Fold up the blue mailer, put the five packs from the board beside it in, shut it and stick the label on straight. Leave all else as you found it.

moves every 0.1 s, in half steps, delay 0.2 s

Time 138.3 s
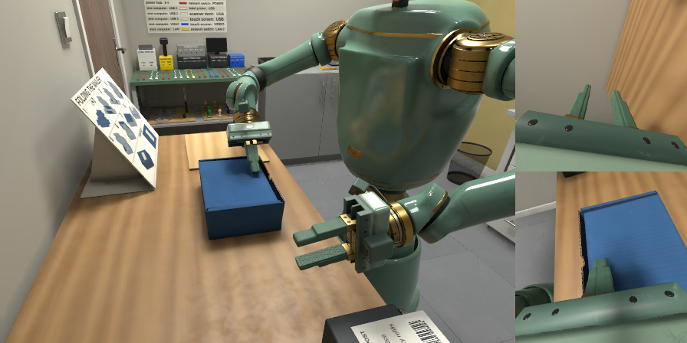C528 R496596425517570431403499475000e494560535 L514580332404514475513599504035e624532337

L609510453e587484535
L612514466e578484539
L614516482e570484541
L616520493
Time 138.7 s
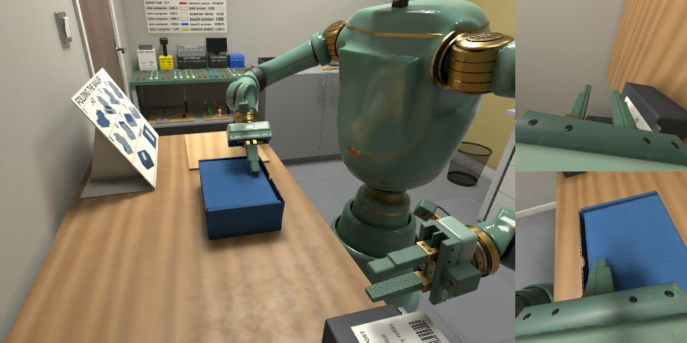C528 R496596425517570431403499475000e494561535 L537582321404514475514599504035e643528343

L616524506
L608524513
L567514510
hold
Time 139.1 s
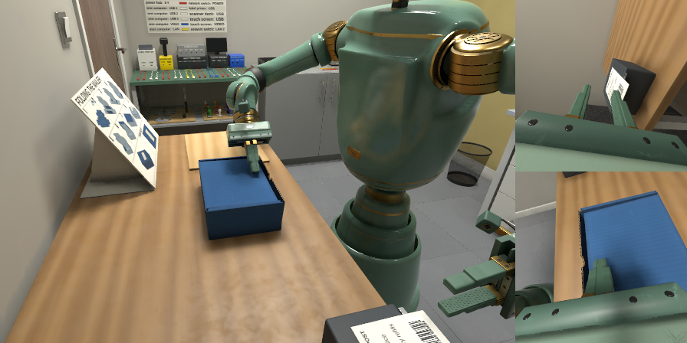C528 R496596425517570431403499475000e494561535 L562586320404514475514599504035e656524352

hold
hold
hold
hold
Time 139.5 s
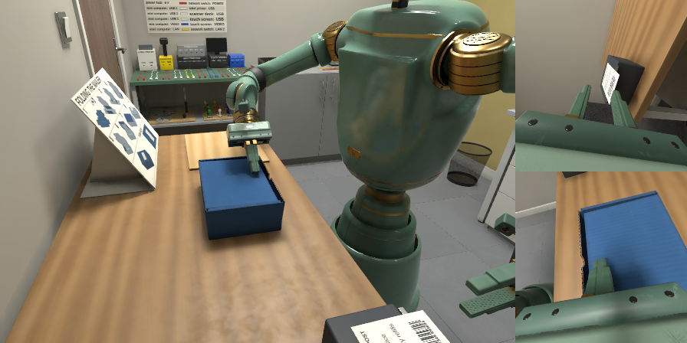C528 R496596425517570431403499475000e494561535 L568588321404514475514599503035e659522354

hold
L497500500
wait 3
R493478503 L491516489
R481450508 L482532478
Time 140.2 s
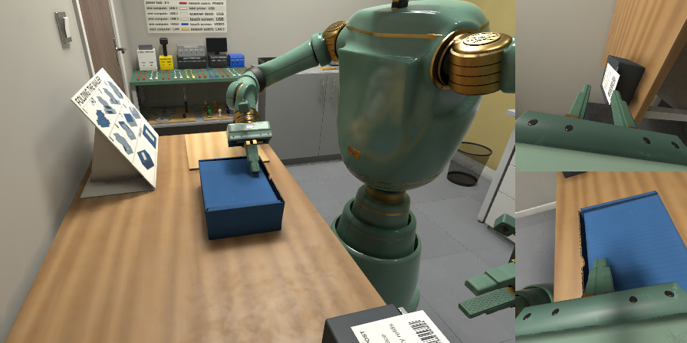C528 R496596425517570431403499475000e494561535 L567588321404514475514599503035e659522354

R457446517 L474536475
R437466528 L471532477
R427480534 L463526483e451514468
R423486535 L459518487e450508471
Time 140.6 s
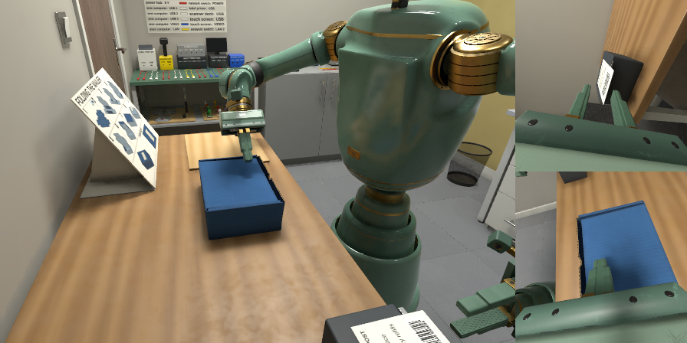C528 R491589427517571432403500475000e492556536 L564593317404514475513599503035e653525350

R421488533 L470512491e466506481
R427490531 L486504496e484502493
R455492521 L496500498
hold
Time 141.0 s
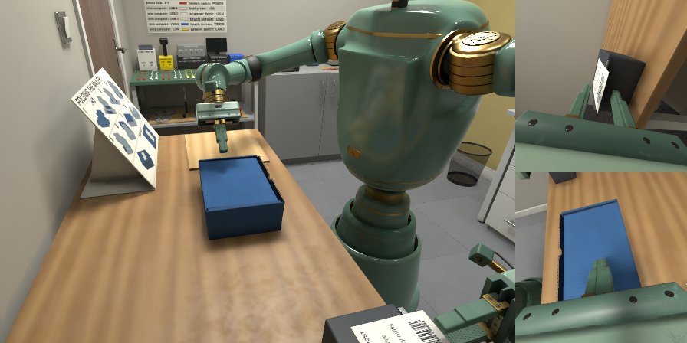C528 R473585435518571432403500475000e491552539 L556597314404514475513599503035e644528344

hold
L500498500500500500464
hold
hold
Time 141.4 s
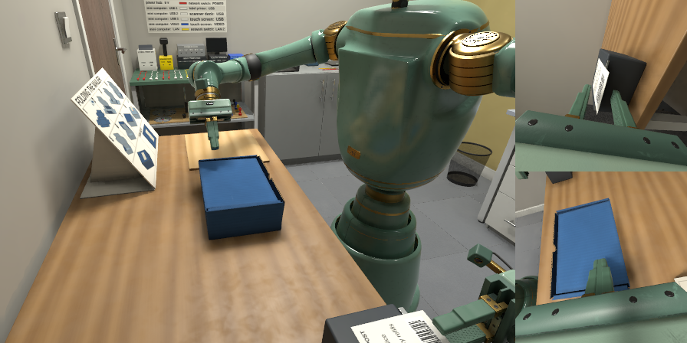C528 R469585437518571432403500475000e491551540 L556597314404514475513599503035e643528344

L501502502
L504502502
L511482504
L522454508
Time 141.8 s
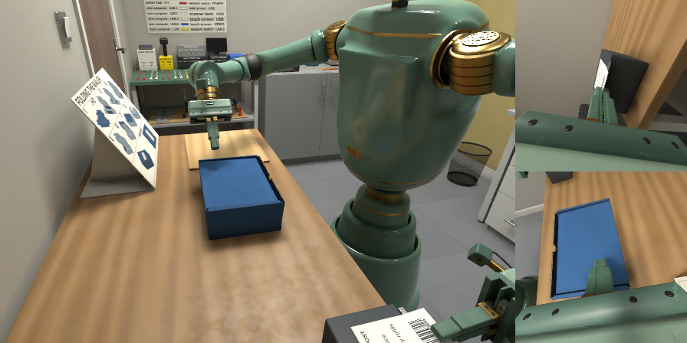C528 R469585437517571432403500475000e491551540 L556596314404513475512599503000e643528344

L534426519
L529418533
L492438553
L449468570
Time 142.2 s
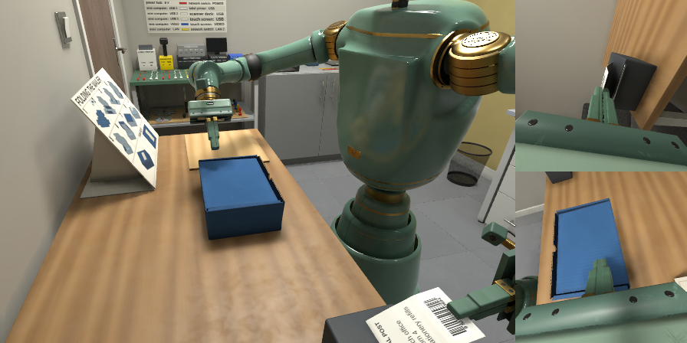C528 R470585437518571432403500475000e490551540 L560586316404514475514599503000e652523349

L424488575
L420498576
L418502577
L420502576
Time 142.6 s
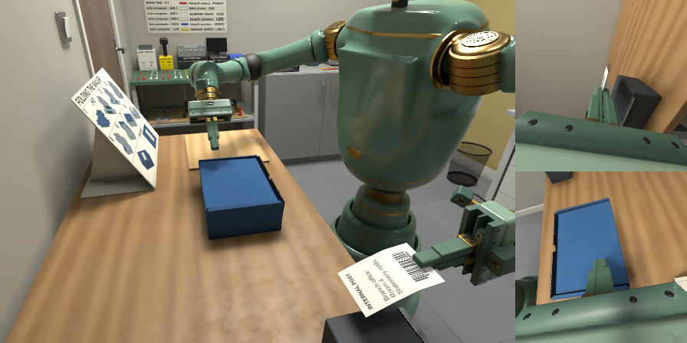C528 R469585437518571432403500475000e491551540 L550580330404514475514599504000e655520351

L420502576500502500500
L420502576
L420502576
L420502576
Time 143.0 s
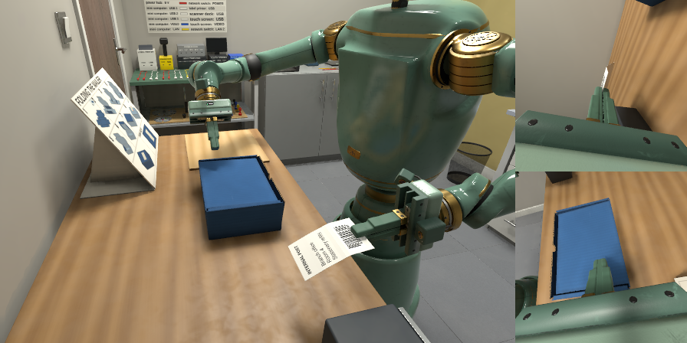C528 R469585437517571432403500475000e490551540 L532580346404514476513599503000e642527343

L424502577e387540478
L428502582500502500500e381534486
L434502587
L439502593
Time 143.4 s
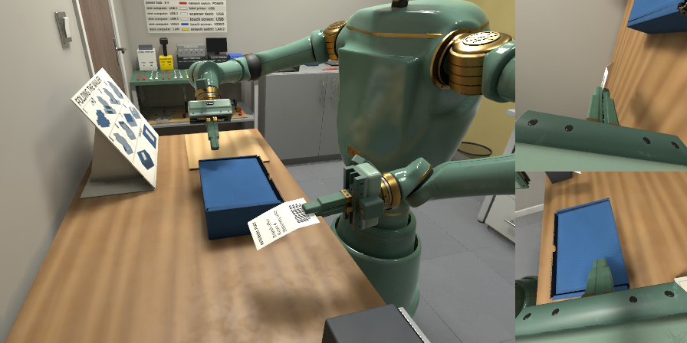C528 R469585437517571432403500475000e491551540 L515581363404514476513599504000e620536337

L447502597
L454500599e392550531
L461500601500502500500e399550541
L464500604e405554551
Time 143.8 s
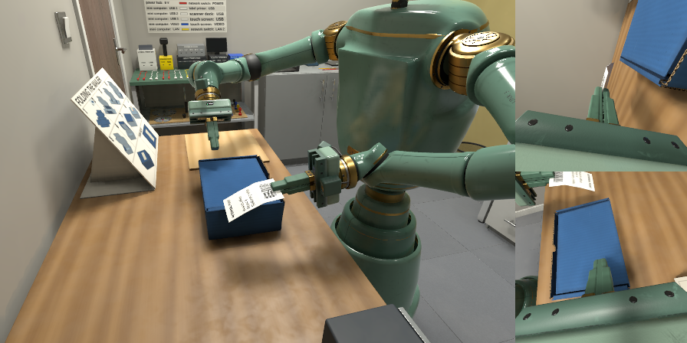C528 R469585437517571432403500475000e490551540 L503581383404514476513599503000e595545338

L468502606e412560563
L468500606e419558571
L468500606500502500500e427556578
L470500599e437548577
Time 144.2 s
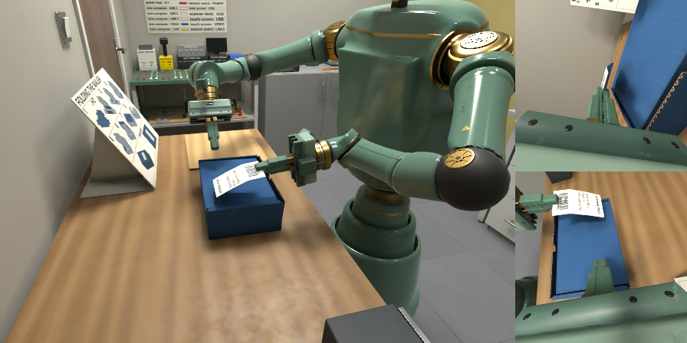C528 R469585437517571432403500475000e490551540 L495582405404514477513599503000e575557349

L484500562e464528550
hold
hold
L502500499
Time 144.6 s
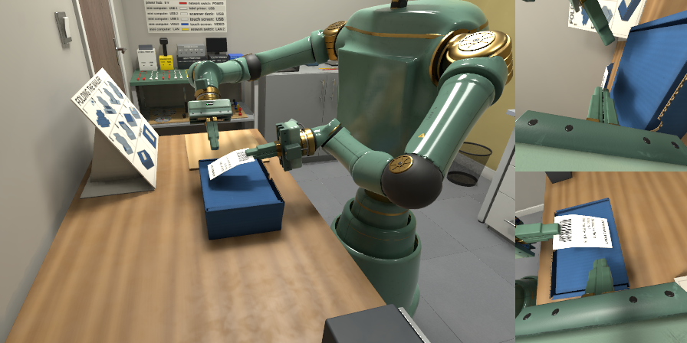C528 R469585437518571432403500475000e490551540 L490582422404514477513599503000e562567364

L500500500
L502508496
L504520492
L503528495
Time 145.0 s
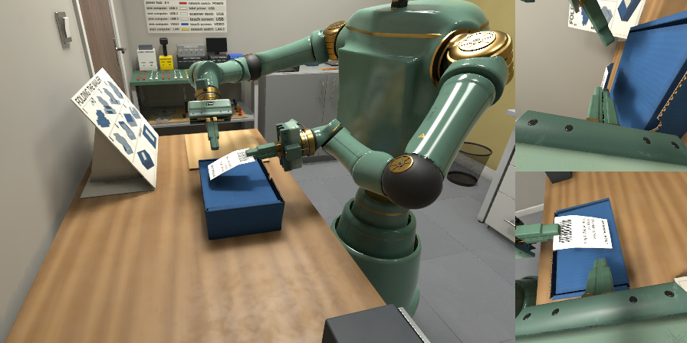C528 R469585437518571432403500475000e491551540 L490582421403514478513599503000e562567364

L504530499
L508530501
R502500496 L510530502
R504506471500502500500 L510528502
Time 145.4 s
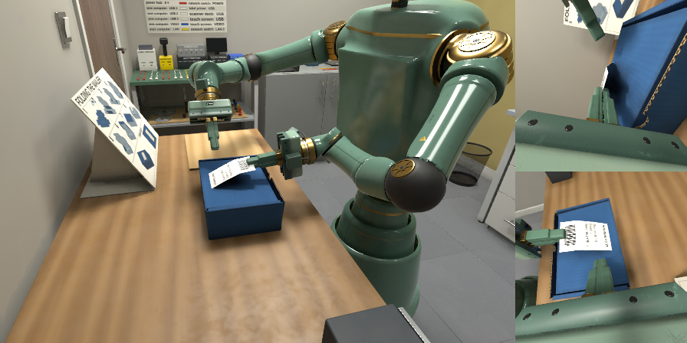C528 R469585437518571432403500475000e491551540 L491588420403514478513599503000e564568364

R507512442 L510524502e501506504
R509516428500502500500 L508514501
R510520430
R509534441498504501500
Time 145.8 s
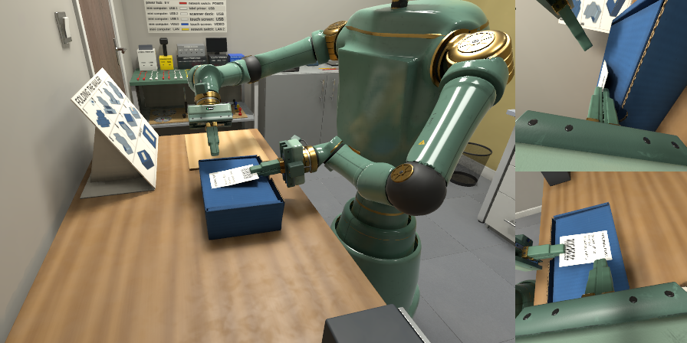C528 R470587429517571432403500476000e490551534 L492594421403514478513599503000e565571365

R509546454
R505540475
R501526492
R500510500 L500496500
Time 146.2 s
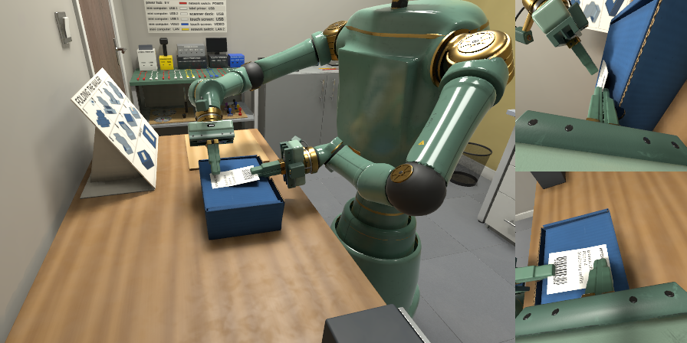C528 R472594417516571431403500477000e491555523 L493594421403514478513599503000e565571365

L501496502500500500514
L501496502500500500509
hold
L500500500
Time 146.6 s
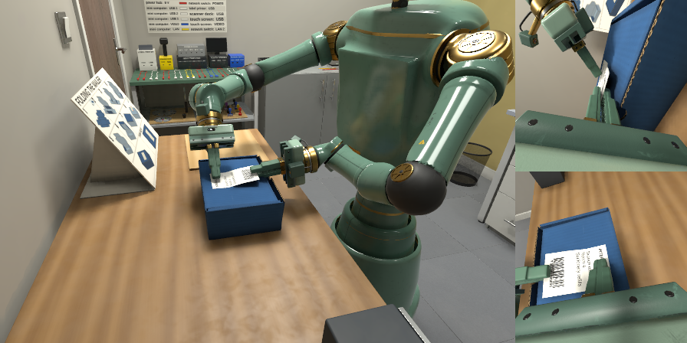C528 R472595417516570430403500477000e491556522 L493593421403514478513599503014e565570365

L506500501
L540492508
R501506502 L572484509
R504496502 L554484471e538494467
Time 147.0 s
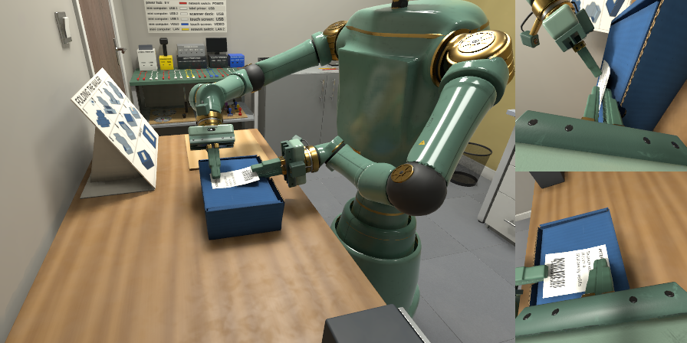C528 R472595417516570430403500478000e491556522 L494593421403514478513599503008e565571365

R510484502 L517486429e533454439
R522486505 L498488406e536434430
R533498509 L496490403e543430432
R526514507 L493488405e544430441
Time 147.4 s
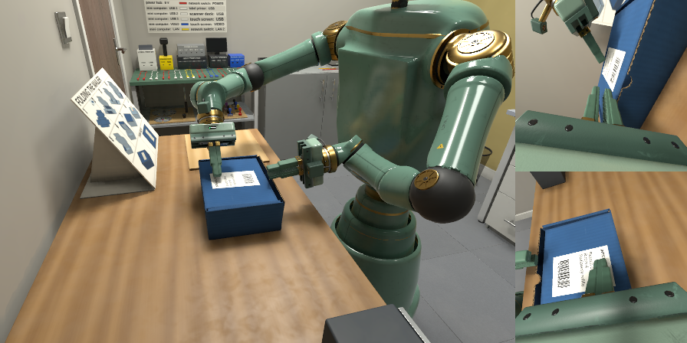C528 R473593417516570431403500478000e491556522 L503590413403514478513599503008e572569358

R510518502 L490486405500500500525e546432449
R503516500 L489488404e549436455
R501506502 L487488405e552440463
R504496502 L484488405e551446471
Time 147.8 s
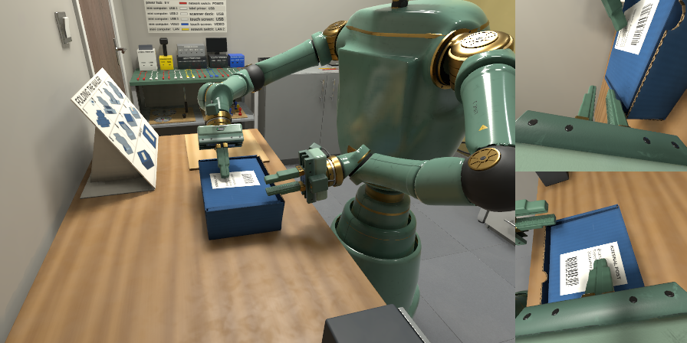C528 R477595418515570431403499478000e492557525 L501588392403513478513599503032e582555345

R510484502 L485488406e549450475
R522486505 L488488406
R533498509 L489486411
R526512507 L494492445
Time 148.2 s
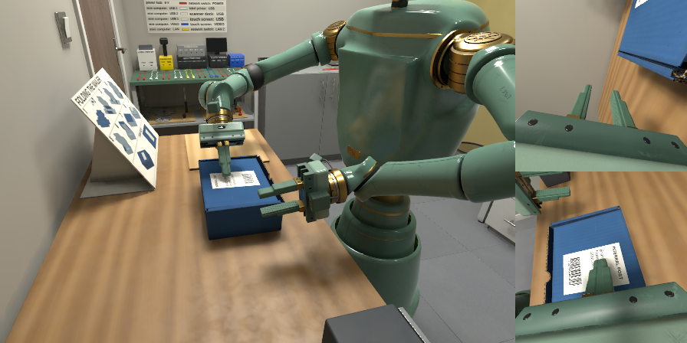C528 R479594418516570431403500478000e492557525 L498586372403513478513599503033e592543339

R510518502 L499496480
R500514500
R501506502
R504496502
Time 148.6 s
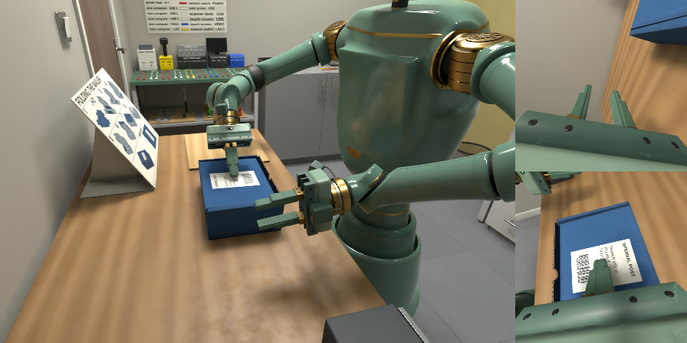C528 R483596419516570431403499478000e492558527 L497584362403514478513599503033e599539337

R510484502
R522484505
R532496508
R525514505
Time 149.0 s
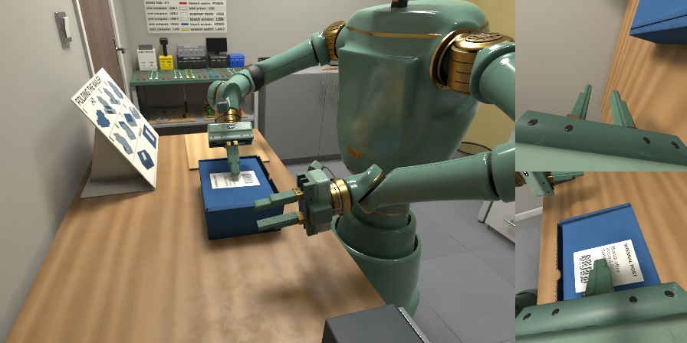C528 R484594420516570431403500478000e492558528 L496584362403514478513599503033e599539337

R511520504
R501516502
R501506502
R504494502
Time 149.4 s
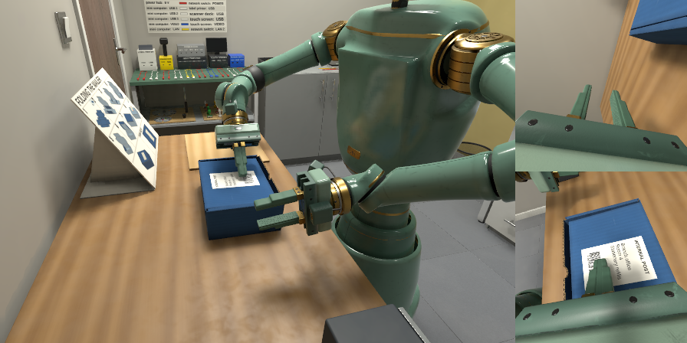C528 R488596421515570431403499478000e493559530 L497584362403514478513599503033e599539337

R511484504
R523484507
R533498509
R525514505
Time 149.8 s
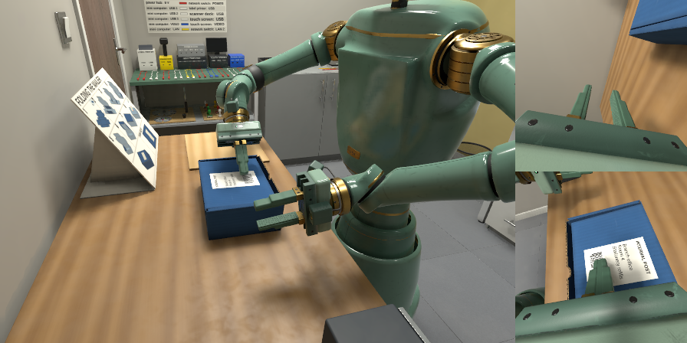C528 R489594421516570431403500478000e492558530 L496584362403514478513599503033e599539337

R510520502 L500500500
R502514499
R498500504
R495462525
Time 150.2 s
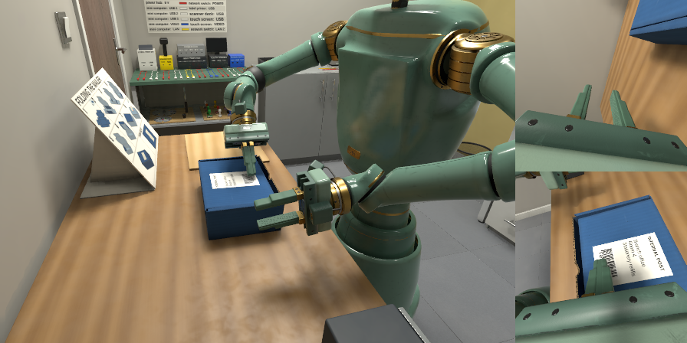C528 R493596422516570431403500478000e493560532 L497584362403514478513599503033e599539337

R489422553502500499533
R483420586
R479444610
R475462621
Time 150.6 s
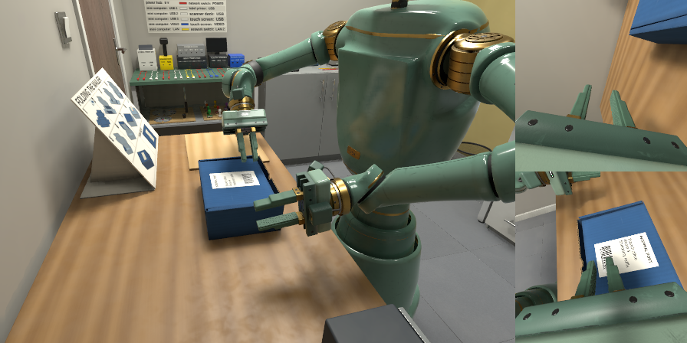C528 R492586429516571431402500478032e492556537 L496584362403514478513599503033e599539337

R476464625
R477466624
R478468616
R487480573
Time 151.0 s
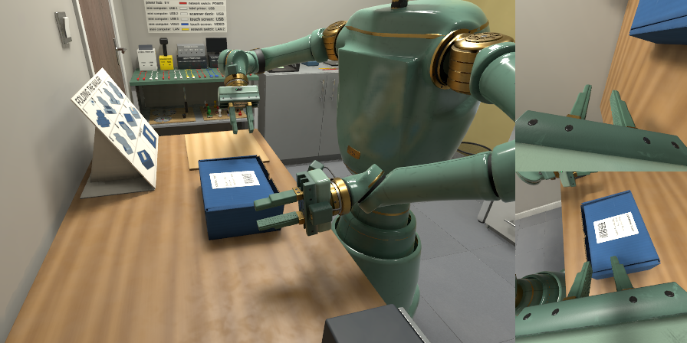C528 R487578455515571431402500478033e496548559 L496584362403514478513599503033e599539337

R497492528
R500498503
hold
hold
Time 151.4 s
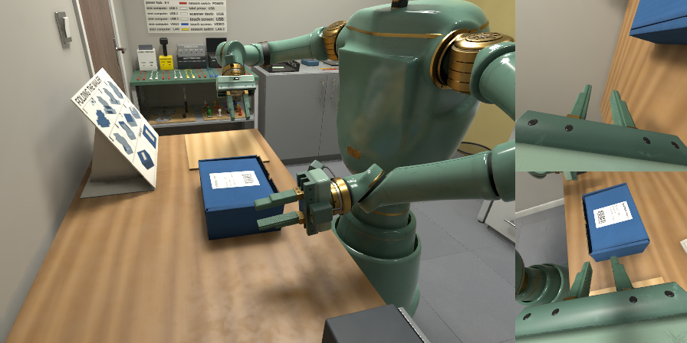C528 R484574467516571431403500478033e503544572 L496584362403514478513599503033e599539337

hold
R501498502 L501498502
hold
hold
